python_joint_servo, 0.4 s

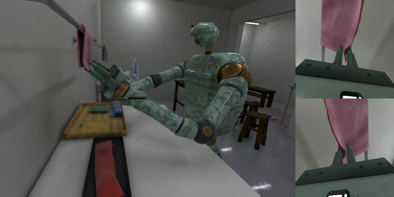R joints 81 -14 -75 45 -49 -69 40, 710 101 341, 82 7 57, -58 1 82, 13. L joints 49 22 -24 89 -78 -21 21, 706 242 337, 82 -7 57, 57 1 -82, 14. Torso joints 298. Base. Camera 633 845 386, -23 -94 -26, -97 22 6
right.servo_j([1.407, -0.248, -1.306, 0.777, -0.851, -1.210, 0.692])
right.gripper.move(0.013)
left.servo_j([0.852, 0.389, -0.413, 1.548, -1.353, -0.363, 0.367])
left.gripper.move(0.014)
torso.move(0.298)
base.move(0.000, 0.000, 0.000)

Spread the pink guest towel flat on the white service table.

right.servo_j([1.408, -0.250, -1.306, 0.775, -0.851, -1.209, 0.692])
right.gripper.move(0.009)
left.servo_j([0.853, 0.389, -0.413, 1.544, -1.359, -0.363, 0.374])
left.gripper.move(0.008)
